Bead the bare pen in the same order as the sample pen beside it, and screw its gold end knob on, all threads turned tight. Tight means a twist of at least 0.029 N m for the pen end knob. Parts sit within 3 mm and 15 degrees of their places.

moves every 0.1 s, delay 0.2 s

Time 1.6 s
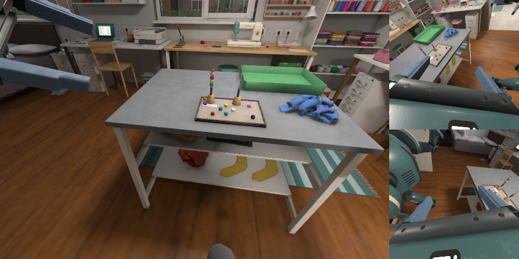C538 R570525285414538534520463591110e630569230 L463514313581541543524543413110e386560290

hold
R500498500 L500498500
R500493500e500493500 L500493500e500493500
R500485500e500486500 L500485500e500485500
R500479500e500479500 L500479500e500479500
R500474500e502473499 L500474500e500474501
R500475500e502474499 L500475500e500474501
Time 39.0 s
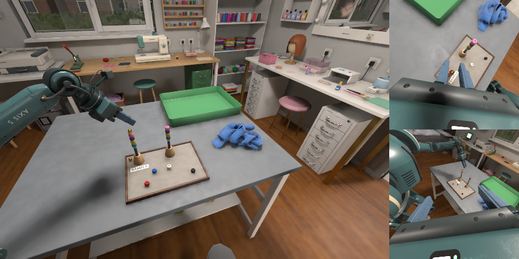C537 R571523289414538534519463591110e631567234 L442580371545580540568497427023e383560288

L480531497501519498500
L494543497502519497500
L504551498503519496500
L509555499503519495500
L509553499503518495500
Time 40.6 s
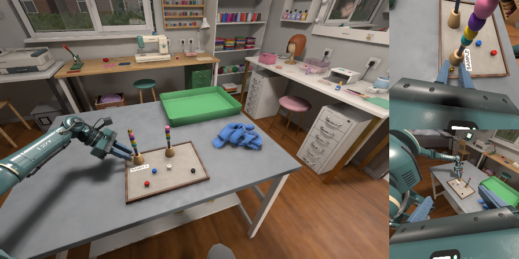C537 R571523289414538534519463591110e631567234 L435621368570571508512500401023e390576289

L500508500
hold
hold
L500499500500500500485
hold
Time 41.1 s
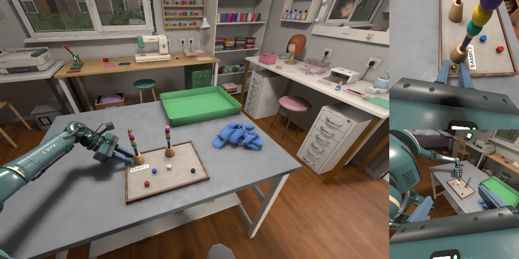C537 R571523289414538534519463591110e631567234 L434625368570571508512500401023e391577289

hold
hold
hold
hold
L501490507500496502504
L502478515500491504500
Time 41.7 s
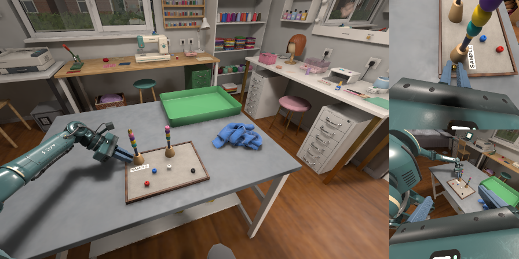C537 R571523289414538534519463591110e631567234 L434625368570571508512500401013e391577289

L503467521499487507500
L506460525498485507500
L512456525498484506500
L520457521499484503500
L530459513501483500500
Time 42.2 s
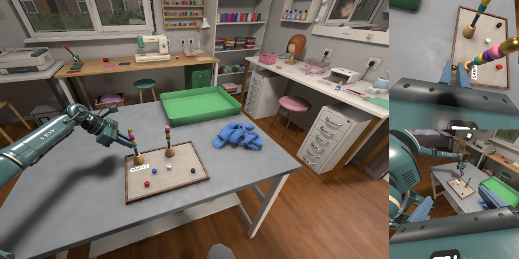C537 R571523289414538534519463591110e631567234 L437610378560578520532500405013e391572292

L539464504501483499500
L543471494501484498500
L543478488502485497500
L539484486503484496500
L535486487504483494500
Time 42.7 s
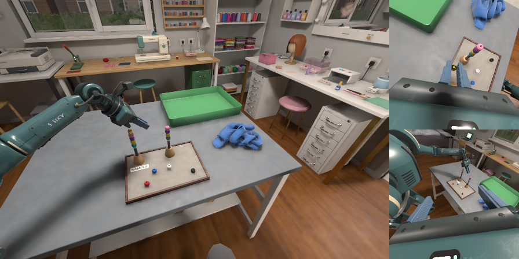C537 R571523289414538534519463591110e631567234 L455591381551577538559501419013e392566297

L529488490503486494500
L522491493502490496500
L512495497501495498500
hold
hold
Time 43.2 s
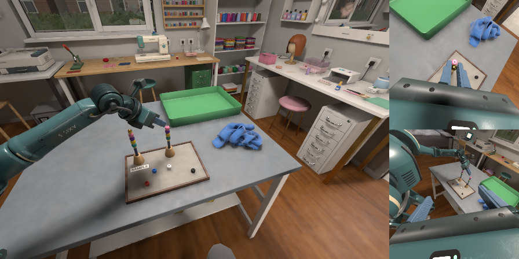C537 R571523289414538534519463591110e631567234 L471585376545571554576500436013e393568297

L499500500
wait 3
R500501503499501501500 L500500500
R500502509498502502500e499503504
R499503515497503504500e498504506
R499503520496504505500e497506509
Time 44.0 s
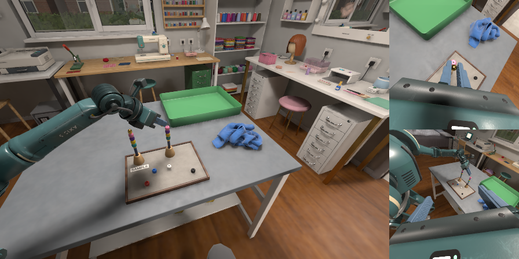C537 R571523290414537534521464591110e631567235 L471584375545571554577500436013e393568297

R498505525494505507500e495508512
R496508531493506508500e494509514
R493511537492507508500e494510515
R490513541491508508500e492510520
R487516544490508508500e491510522
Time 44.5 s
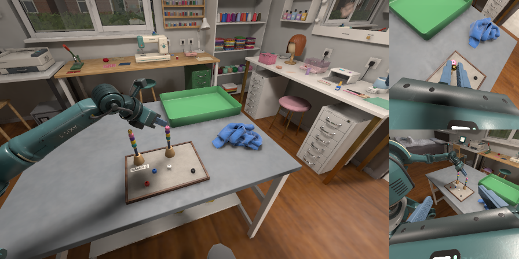C537 R570526301413531537530475592110e629571239 L471585376545571554577500436013e393568297

R483519546490508508500e489509523
R477521547490508507500e488508525
R472524547490507505500
R466526546490507504500
R461528543491507503500e485503528
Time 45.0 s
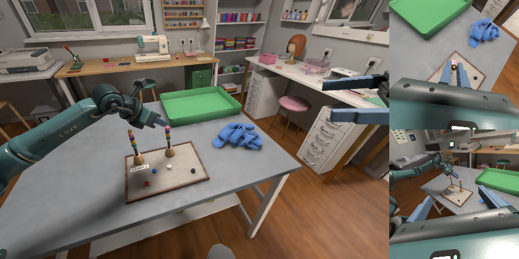C537 R562535325414526544545497589110e624575252 L471584375545571554577500436013e393568297

R457529539492506501500e485500527
R455529535494505499500e483499528
R453529530496504498500e482497528
R452529525497503497500e482495527
R452528520498502496500e482493526
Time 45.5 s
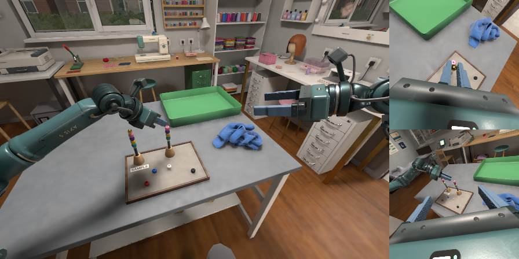C537 R540549347418531548554512583110e615577267 L471584376545571554577500436013e393568297

R454526516499502495500e483492524
R457525512501501494500e483492522
R462523508502500494500e485492519
R466520505503500495500e487492516
R471517503503500496500e488493513
